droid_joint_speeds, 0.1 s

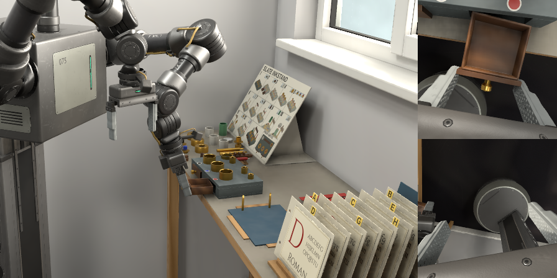R joints 143 16 -125 131 -44 28 -132, 380 -136 252, 0 0 -100, -45 -89 0, 110. L joints 102 -3 -125 119 -68 -14 62, 429 94 23, 25 16 -96, 54 -84 0, 77. Torso joints 690. Base. Camera 1060 -1453 701, -32 90 -30, 94 35 3

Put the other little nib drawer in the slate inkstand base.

[0.00, 0.00, 0.00, 0.00, 0.00, 0.00, 0.00, 0.00, 0.00, 0.05, -0.02, 0.06, 0.00, -0.04, 0.00, 0.39, 0.000, 0.000, 0.000, 0.00]
